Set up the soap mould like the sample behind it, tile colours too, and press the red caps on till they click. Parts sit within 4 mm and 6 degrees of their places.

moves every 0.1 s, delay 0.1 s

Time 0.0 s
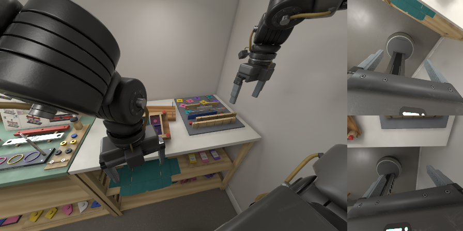C537 R568554349500600500591500540110e605482297 L478577291500600500592500540110e420486270

hold
R500498500 L500498500
R500494500e500494500 L500494500e500494500
R500487500e500487500 L500487500e500487500
R500480499e501480500 L500481500e500480501
R500475499e500476500 L500476499e500476500
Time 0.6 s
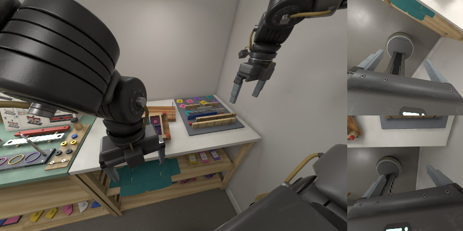C537 R568554349500600500591500540110e605481297 L478576291500600500592500540110e420485269

R500471499e498473498 L500471499e499473498
R500471500e498473498 L500470500e499473497
R500473500e499475499 L500473500e500475498
R500476500e500477500 L499476500e500476500
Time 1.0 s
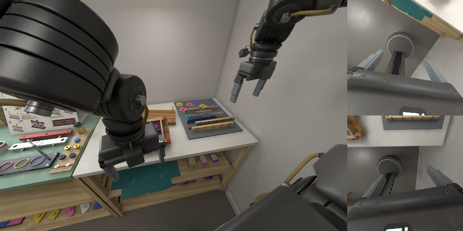C537 R568553349500600500592500540110e605480296 L478575291500600500592500540110e420484269

R500476500e500476500 L500477500e500477500
R500476500e499476500 L500476500e500476500
R499477500e500477501 L500477499e500477501
R499477500e500477501 L500477499e500477500
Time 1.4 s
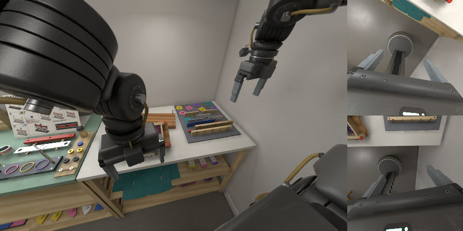C537 R568552349500600500592500540110e604481296 L478575291500600500592500540110e420485269

R499478500e500477500 L499477500e500477500
R500477500e500477500 L500477500e500477500
R500477500e500477500 L500477500e500477500
R500477499e501478500 L500478500e500477501
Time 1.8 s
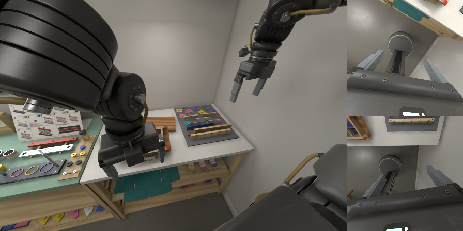C537 R568553349500600500591500540110e605481296 L478575291500600500592500540110e420485269

R500477499e501477500 L500478500e500477500
R500478500e501477500 L500478500e500477501
R500479500e501477501 L500478499e500477501
R500482500e503479503 L500482500e500479503
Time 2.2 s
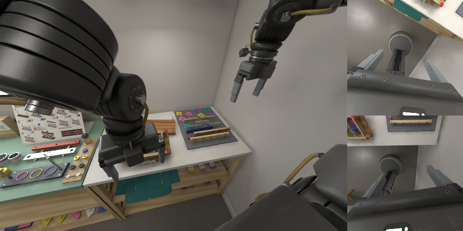C537 R568553349500600500591500540110e605482296 L478575291500600500592500540110e420485269

R500488500e503486502 L500489500e500486503
R500495500 L500495500
hold
hold
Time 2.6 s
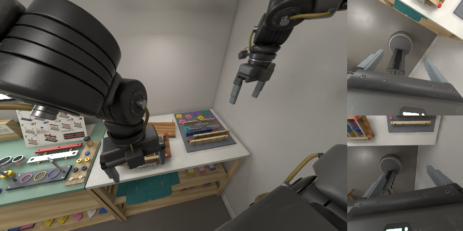C537 R568555349500600500591500540110e606483297 L478577291500600500592500540110e421486270

hold
hold
hold
B500500502
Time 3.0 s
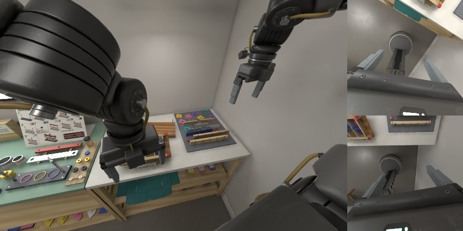C537 R568554349500600500591500540110e606482297 L478577291500600500592500540110e421486270

B500500507
B500500515
B500500523
R498499500 L498500500 B500500530
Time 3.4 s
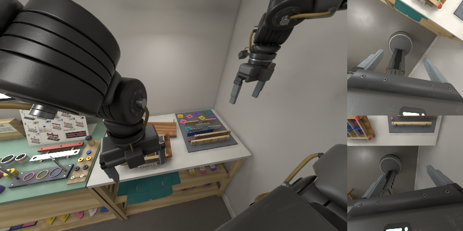C537 R568554349500600500591500540110e604482298 L478577291500600500592500540110e420486269

B500500536
R498499500 B500500543
L499500499 B500500549
R499500500 B500500555
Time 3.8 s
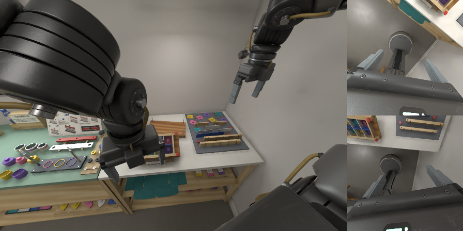C537 R568554349500600500591500540110e604482299 L478577291500600500592500540110e419486268

B500500560
B500500566
B500500570
B500500574
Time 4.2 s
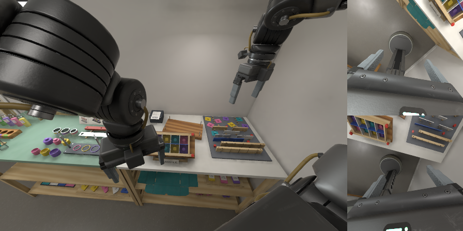C537 R568554349500600500591500540110e603482300 L477577291500600500592500540110e419486267

R499499500 B500500579
B500500581
B500500583
B500500585
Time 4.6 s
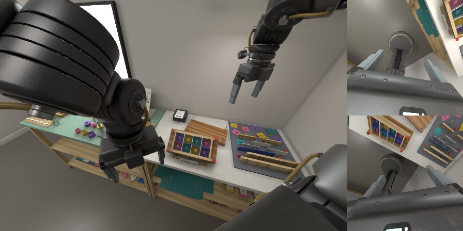C537 R568554349500600500591500540110e605482297 L477577291500600500592500540110e420486269

L499499499 B500500587
B500500587
B500500589
B500500588
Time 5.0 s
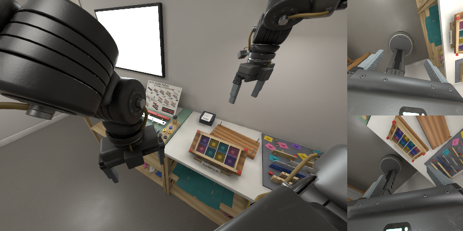C537 R568554349500600500591500540110e605482297 L477577291500600500592500540110e420486269

R499500499 B500500585
B500500585
B500500582
B500500580
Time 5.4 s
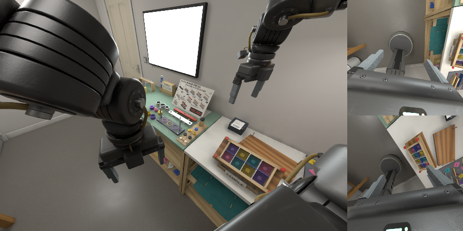C537 R568554349500600500592500540110e605482297 L477577291500600500592500540110e420486269

B500500576
R500499499 B500500572
B500500568
B500500562
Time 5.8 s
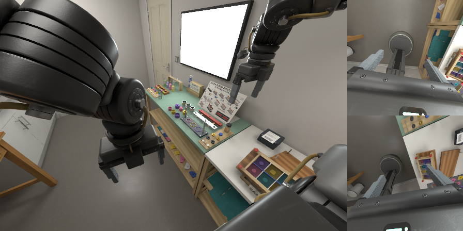C537 R568554349500600500591500540110e603482299 L477577291500600500592500540110e419486267

R501500499 L501500500 B500500557
B500500550
B500500545
B500500539
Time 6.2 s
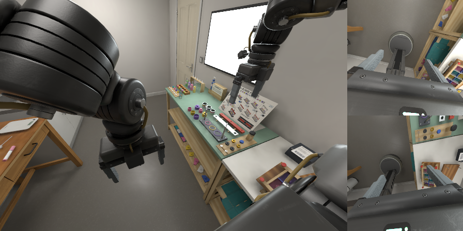C537 R568554349500600500591500540110e605482297 L477577291500600500592500540110e420486269

B500500532
R501500499 B500500525
B500500517
R502500499 L502500500 B500500510
